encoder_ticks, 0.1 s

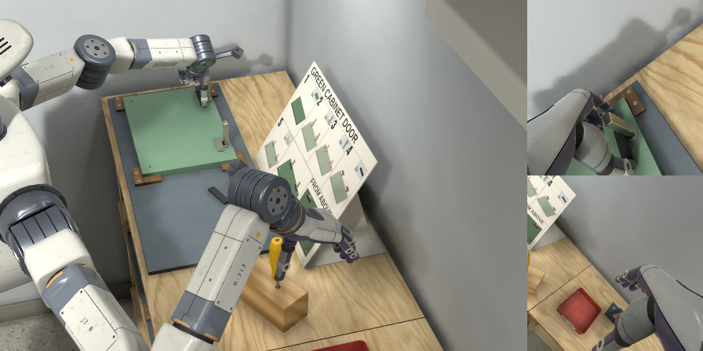R joints 9 82 27 115 84 -92 22, 435 -448 346, 0 0 -100, 100 0 0, 96, tips 15 -12 123, 21 106 124, 4 106 125, -13 107 122, -28 104 102. L joints 82 28 -115 24 73 -63 84, 721 522 47, 0 2 -100, -27 -96 -2, 52, tips 15 0 124, 15 -90 125, 6 -45 64, -10 -41 57, -22 -41 51. Torso joints 701. Base. Camera -156 -1297 1328, 40 68 -61, 86 -51 0
2154,2986,2357,3360,3000,999,2295,96,15,-12,123,21,106,124,4,106,125,-13,107,122,-28,104,102,2979,2367,744,2318,2883,1335,3005,52,15,0,124,15,-90,125,6,-45,64,-10,-41,57,-22,-41,51,701,0,0,2048

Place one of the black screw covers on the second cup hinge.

2154,2986,2357,3360,3000,999,2295,96,15,-12,123,21,106,124,4,106,125,-13,107,122,-28,104,102,2979,2366,745,2318,2883,1334,3005,52,15,-1,125,15,-92,125,6,-44,70,-10,-41,62,-22,-40,56,701,0,0,2048
